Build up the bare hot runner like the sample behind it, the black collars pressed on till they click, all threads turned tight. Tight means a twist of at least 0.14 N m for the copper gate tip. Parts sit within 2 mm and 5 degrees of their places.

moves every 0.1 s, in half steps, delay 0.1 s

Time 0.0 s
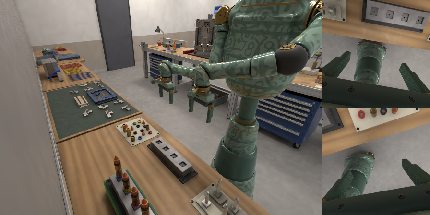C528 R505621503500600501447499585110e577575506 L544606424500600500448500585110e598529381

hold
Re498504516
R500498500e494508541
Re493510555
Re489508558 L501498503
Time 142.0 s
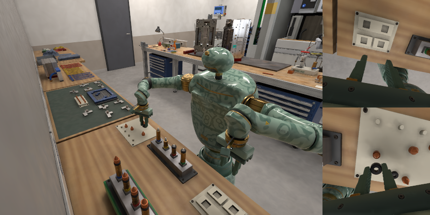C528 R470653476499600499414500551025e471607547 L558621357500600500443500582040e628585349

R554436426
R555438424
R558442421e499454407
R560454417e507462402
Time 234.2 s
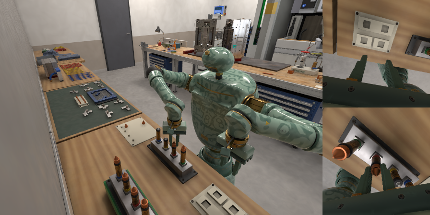C528 R512642414500600500401500516021e490567480 L558621357500600500443500582040e628585349

R500502500500612500500e524470497
R499502502500612500500e510488500
R499502502500610500500e504494501
R499502502500610500500e500500500
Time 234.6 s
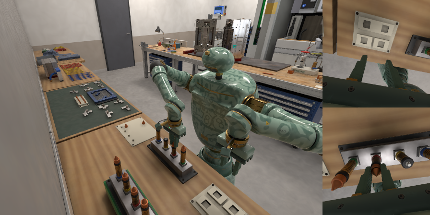C528 R512642414500600500445500584021e494561479 L558621357500600500443500582040e628585349

R502502501500612500500e506494499
R502504501500612500500
R501504503500612500500
R499502502500604500500
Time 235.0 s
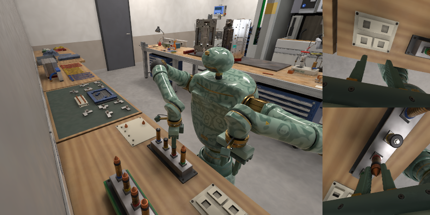C528 R512642414500600500524500597021e497559479 L558621357500600500443500582040e628585349

R499502502500566500500
R500502500500526500500
hold
hold
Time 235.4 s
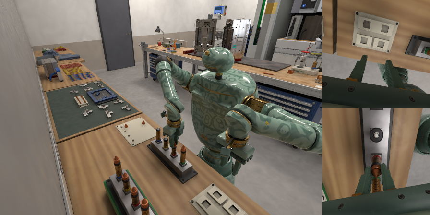C528 R512642415500600500567500574021e501554478 L558621357500600500443500582040e628585349

R502500501499500502510
R502500501499500502509
R500496500
R502478501500500500500
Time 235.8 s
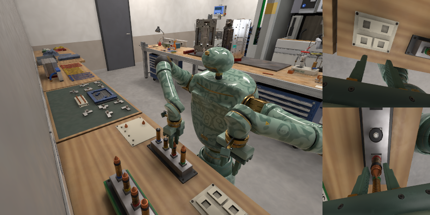C528 R512642415500600500568500574031e502554478 L558622357500600500443500582040e628585349

R501456503500498500505
R496442512500492500500
R488442524500484500500
R475464546500474500500
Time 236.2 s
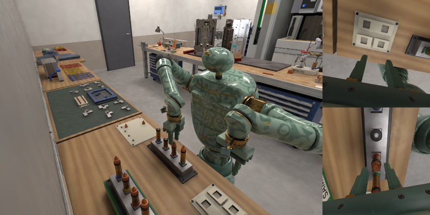C528 R512634415500600500566500575036e502551481 L558621357500600500443500582040e628585349

R466490566500468500500
R461504577501464498500e457496570
R459508581503464499500e457502572
R459508581502464501500
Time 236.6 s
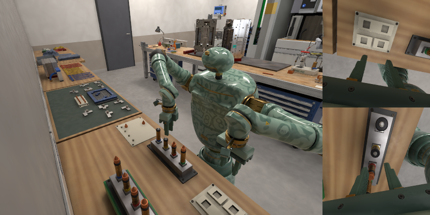C528 R505630428500600499548501588036e494548494 L558622357500600500443500582040e628585349

R460510579502462501500
R465508568502462501500
R472506554502464501500
R478506543502464501500
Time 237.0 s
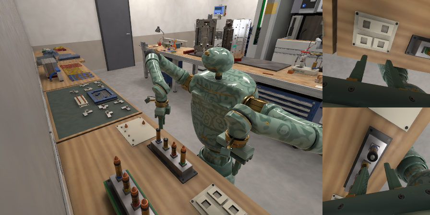C528 R497632444500600499522501598036e485551511 L558621357500600500443500582040e628585349

R480508540502464501500
R474516552501462498500
R466526566501462498500
R461532577502466501500
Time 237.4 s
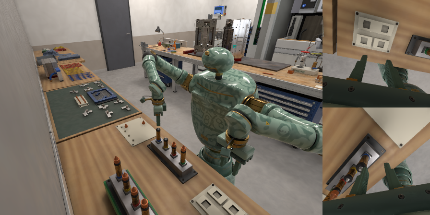C528 R492634454500600500494500600036e480556522 L558622357500600500443500582040e628585349

R460536579502466501500
R462536576502464501500
R464534570502464501500
R466532566500464500500
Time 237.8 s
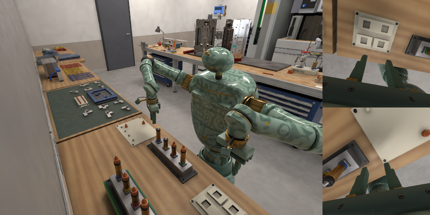C528 R483642471500600500467500595036e476567540 L558621357500600500443500582040e628585349

R466532566500464500500
R465534568502464501500
R466532566502464501500
R466532566502464501500e518562569
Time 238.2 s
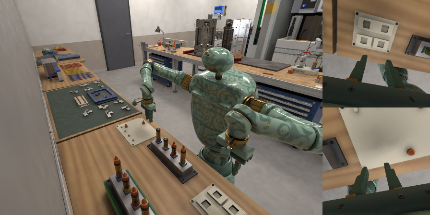C528 R476649485500600500443501582036e477578556 L558621357500600500443500582040e628585349

R463532567502464501500e523558562
R463532567502464501500e531544558
R466530564501464503500e532536552
R474526552502470501500
